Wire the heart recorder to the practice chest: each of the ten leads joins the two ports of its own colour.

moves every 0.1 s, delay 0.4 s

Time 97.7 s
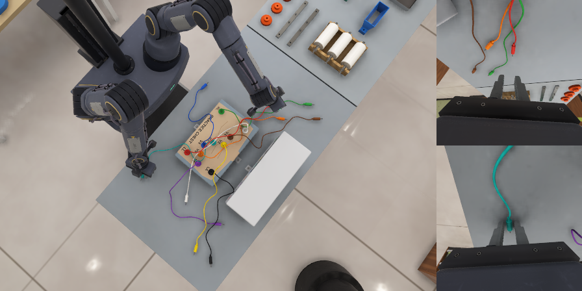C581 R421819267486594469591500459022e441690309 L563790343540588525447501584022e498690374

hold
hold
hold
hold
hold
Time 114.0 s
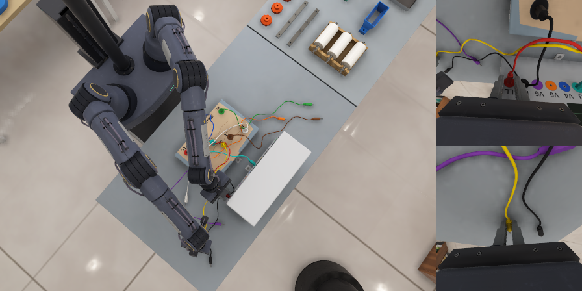C581 R478819191491594467597500474011e440729267 L510795245537588470563500578022e480715337

R501480506500498500500 L493482510500499500500
R503468513500496500500 L491473518500498500500
R506463524500492500500 L495471528499494499500
R509463535500488500500 L503477540499489498500
R511469543500486500500 L511486548499485497500
R513472548500485500500e490463522 L518493553498482497500e497474523
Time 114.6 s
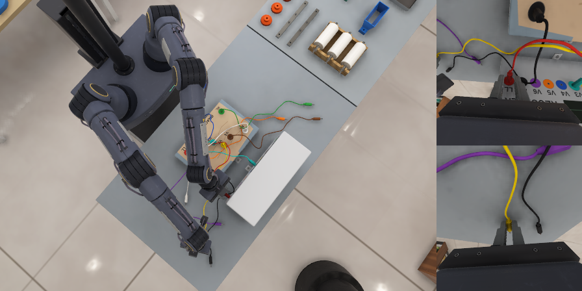C581 R479813192492594467597500476011e439722269 L508790248538588470562500578022e479708340

R513475550501486501500 L521498555498481497500e498479521
R514476551501485501500 L523500556499480497500e497481519
R515479550501485500500 L522499555499481496500
R517479550500485500500 L522499555500481496500
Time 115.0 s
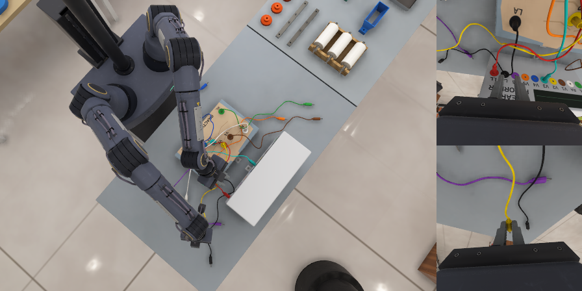C581 R483799206498594466600499493011e436705278 L511782265545586475548500588022e477695350

R519481551500485500500 L522499556500480496500
R522483550501485500500 L522499556500480496500
R524486549501485500500 L521500555500481496500
R527487548501485500500 L522500555500481497500
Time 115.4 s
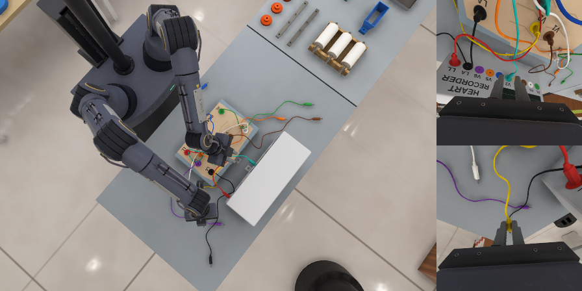C581 R489790227505594467599500515011e432693288 L520782287555583487522500598022e474687359

R530490548500485500500 L522500556500481496500
R533493547500485500500 L522501557501480496500
R535495546500485500500 L521502555502480496500e508499507
R535495543501485500500 L521503554502481497500e510500506
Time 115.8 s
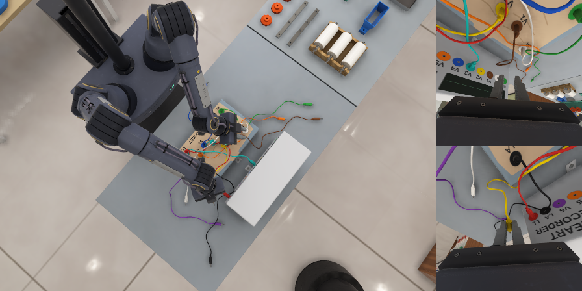C581 R497784245511594469594500534011e431688294 L529782307560580501498500600022e473683363

R535497544501484500500 L522504555502481497500e510501504
R535499544500484500500 L520505554502481496500e510503502
R534506542500485500500 L520505555502481496500e512505501
R530515535500488500500 L520505553502482497500
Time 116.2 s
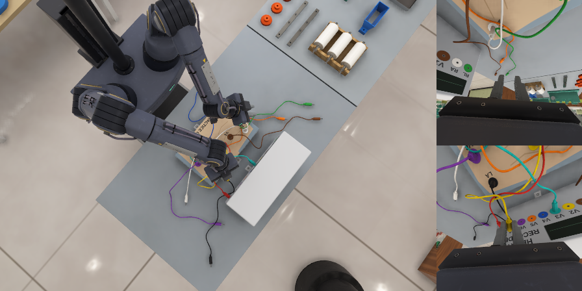C581 R511781264517594472585500553011e435688300 L538782330561577519470500595022e474681367

R524523526500491499500 L519505549502484498500
R515529515500494499500 L515504541501488498500
R507527506 L511502531501492498500
R502519501 L506501520
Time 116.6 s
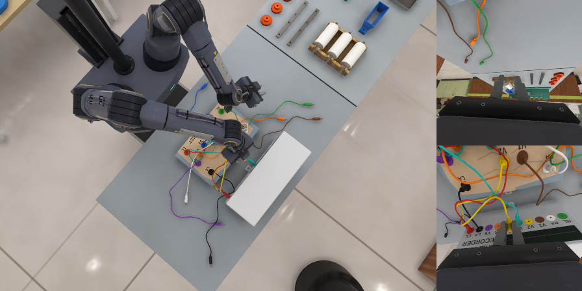C581 R528782284523595478569500573011e445695306 L549785356556572540442500581022e480683369

R500508499 L502500509
L500499504
hold
hold
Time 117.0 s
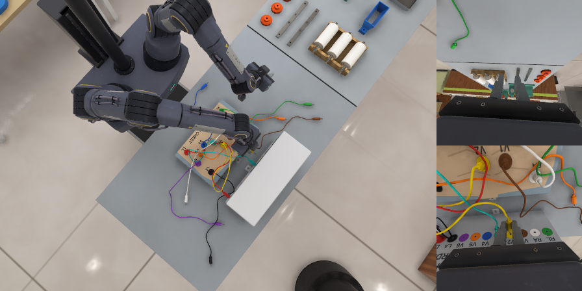C581 R534793290525595480563500578011e450700307 L555787371551571549430500571022e484684370

hold
hold
hold
R498499499 L498500498
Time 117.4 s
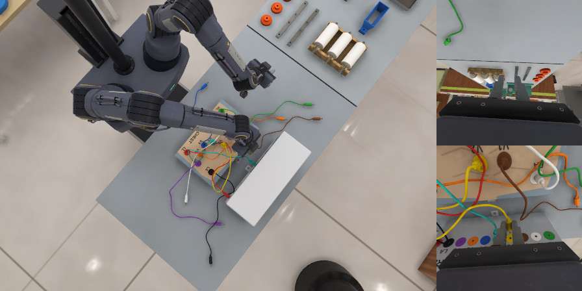C581 R535795290525595480563500577011e451701307 L556787374551570550430500571022e484684370

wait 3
R502500498
R505500495
R507501494500499500500 L499499500
R507500494
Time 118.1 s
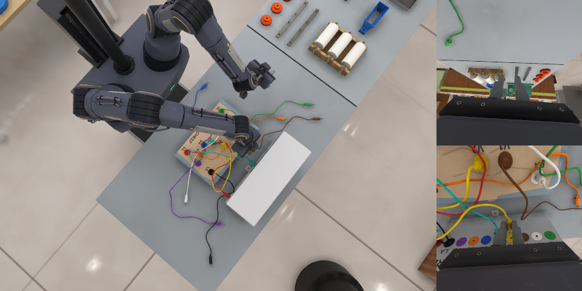C581 R535795289525595480563500577011e451701307 L556787373551570550430500571022e484684370

R506500494
R506499494
R506499495
R507499494
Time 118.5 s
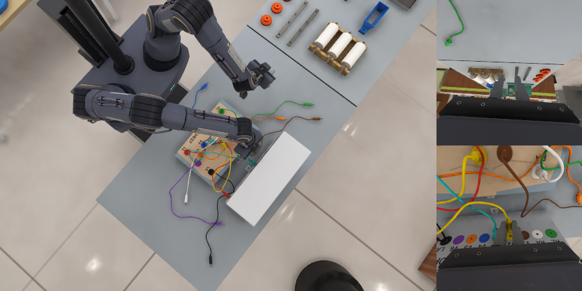C581 R537795287525595480563500578011e452703306 L556787373551570550430500571022e484684370

R509500492
R508500493
R509501492
R510501491
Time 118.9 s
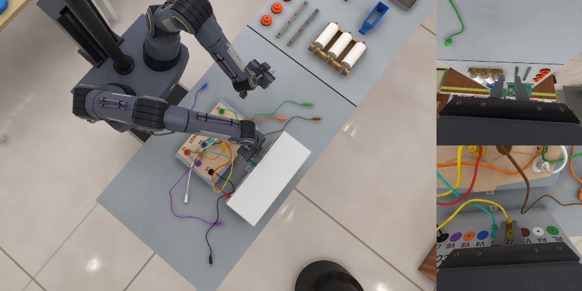C581 R540795285525595480563500578011e455707304 L555787373551570550430500571022e484684370

R508500492
R507500493
R503500497
R498500500
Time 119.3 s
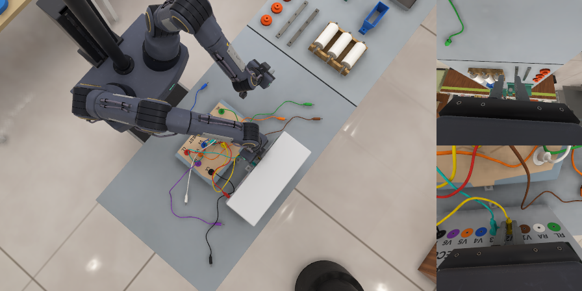C581 R542795284523595481563500578011e456709304 L555787373551570550430500571022e484684370

R497500501
hold
hold
R498499501500500500511 L493499500
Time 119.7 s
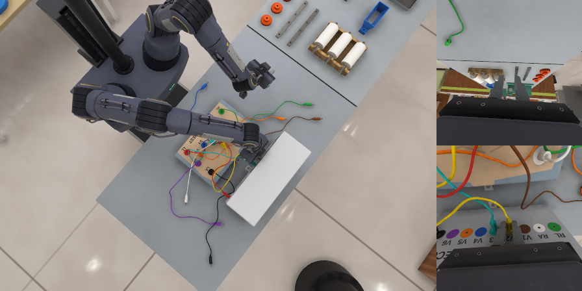C581 R542795284524595480563500578011e456709304 L556787373551570550430500571022e484684370

L485500499
L472502497
L461504496
L453506495
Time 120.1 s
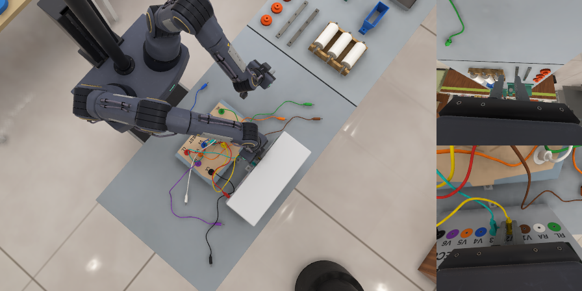C581 R542795284525595480563500578011e455708304 L555787373551570550430500571022e484684370

L448507495
R497494501 L448506495
R495487502 L448506495
R488475503500502500500 L446507495
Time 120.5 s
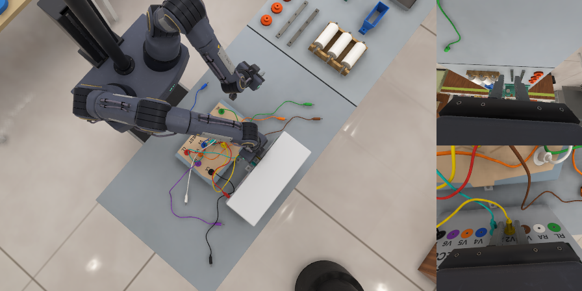C581 R541795284525595480563500578022e455708304 L540789371551570550430501571022e477681369

R480469501500504500500 L446507496
R470472492500508499500 L447507496
R461483482500512500500 L449509495e480502491
R455492473500516500500 L451513494
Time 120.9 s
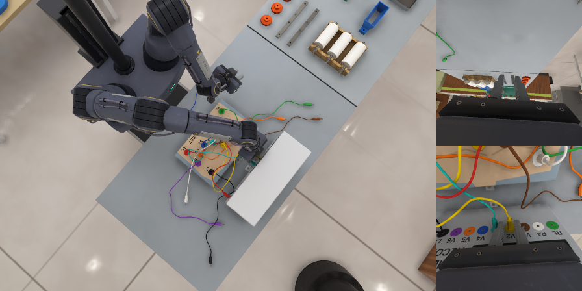C581 R540792284525595480563500578022e454706304 L521791370551570550430501571022e469680367

R452498469500517500500 L454517495500500501500e473510481
R451500468499518500500 L465522496e466516476
R452500469499518500500 L478523498e466519475
R452502469500518500500 L489519499e475517480
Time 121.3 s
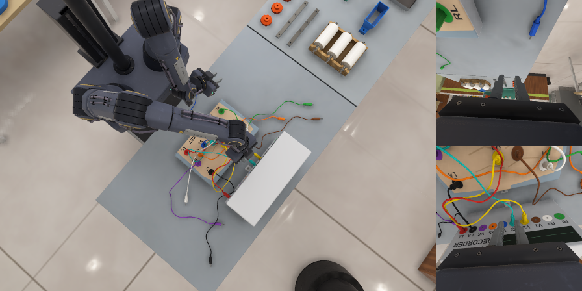C581 R524782278522595476575499566022e442692304 L497796367551570550430501571022e456681362

R452504469500517500500 L496512500e487511488
R453507469499517501500 Le495505495
R453510470499518501500
R455515472500518500500
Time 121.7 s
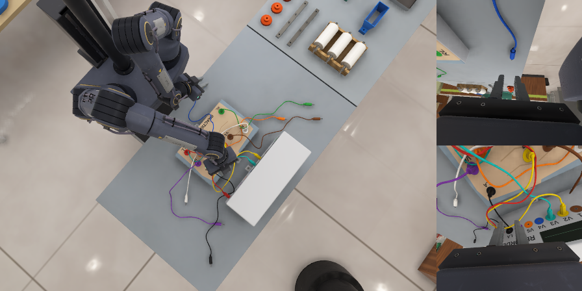C581 R504783265515594471590499544022e432685302 L486804366551570550430500571022e442688353

R456521472500518500500 L500500501
R461527475499517500500
R465533478499516501500
R475534485500513501500
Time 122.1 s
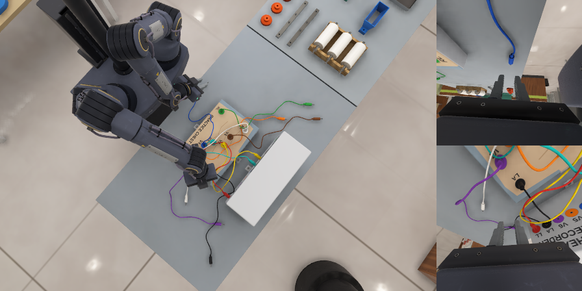C581 R484787252507594468598499520022e426683300 L486806366551570550430500571022e441689351

R484531491500509500500e516516489
R492523496499505500500e512512492
R497513500e508508496
R500505502e504504499
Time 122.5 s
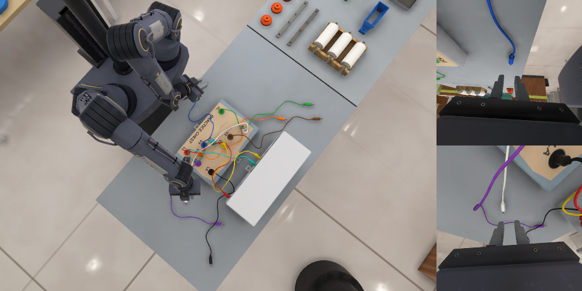C581 R471799243500594466600500499022e428685297 L486806366551570550430500571022e441689351

Re501501500
hold
hold
hold
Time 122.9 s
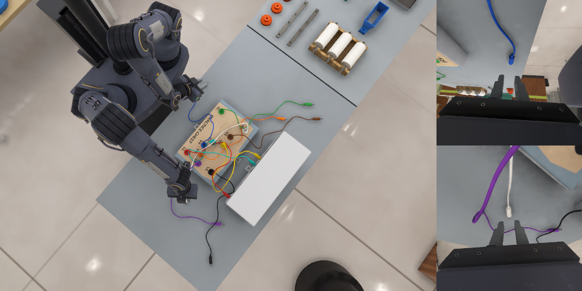C581 R468808241497594466600500493022e434691294 L486806366551570550430500571022e441689351

hold
R501499502 L500500502
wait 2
L500500501
hold
L500501501
L499508501e493509492
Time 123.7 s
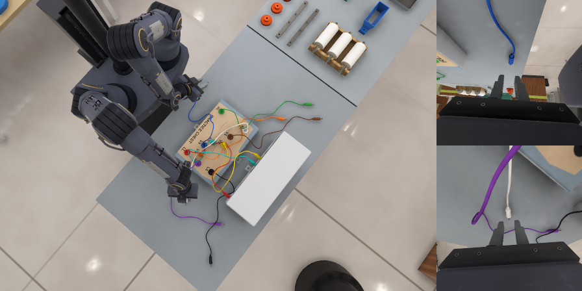C581 R468808241497594466600500493022e434691294 L487806367551570550430500571022e441689351

L499516502e485517485
L499522502500499500500e482524480
L499523501e483526480
L499518501e487521485
L500510501e491512492
L500505501e496505496
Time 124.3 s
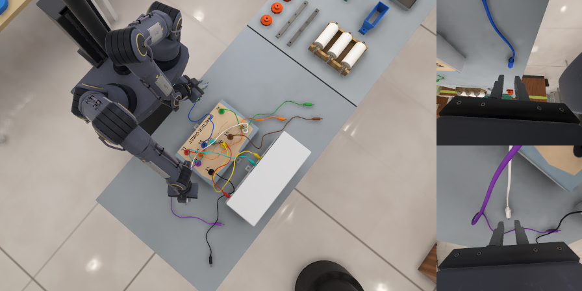C581 R468808241497594466600500493022e434691294 L486811367551570550430500571022e436696346

Le499501498
hold
L500499501499500500478
hold
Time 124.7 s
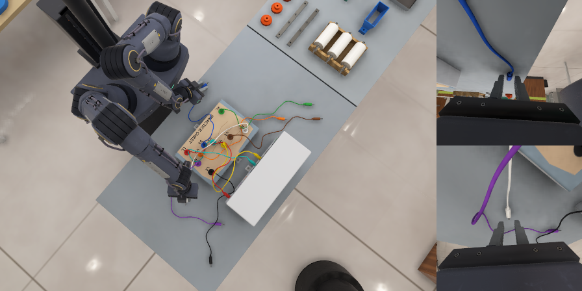C581 R468808241497594466600500493022e434691294 L486817367550570551429500571022e432702342

hold
hold
hold
hold
